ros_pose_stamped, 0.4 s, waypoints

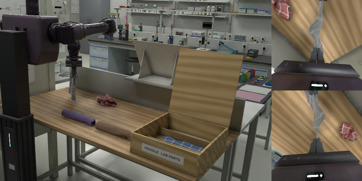R 384 -29 1059, 8 6 -99, 63 -78 0, 2. L 501 61 1059, 0 0 -100, -62 78 0, 2. Base. Camera -1212 -1302 1544, 86 42 -28, 45 -89 4
right_pose: {position: {x: 0.3845, y: -0.0290, z: 1.0595}, orientation: {x: -0.942, y: -0.332, z: -0.047, w: 0.017}}
right_gripper: {position: 0.0022}
left_pose: {position: {x: 0.5012, y: 0.0606, z: 1.0586}, orientation: {x: 0.330, y: -0.944, z: 0.001, w: 0.001}}
left_gripper: {position: 0.0022}
base: {forward: 0.0000, left: 0.0000, turn_left: 0.000}

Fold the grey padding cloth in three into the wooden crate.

right_pose: {position: {x: 0.3851, y: -0.0574, z: 1.0724}, orientation: {x: -0.903, y: -0.427, z: -0.045, w: 0.023}}
right_gripper: {position: 0.0017}
left_pose: {position: {x: 0.4753, y: 0.0505, z: 1.0718}, orientation: {x: 0.426, y: -0.905, z: -0.001, w: 0.000}}
left_gripper: {position: 0.0020}
base: {forward: 0.0000, left: -0.0002, turn_left: 0.000}
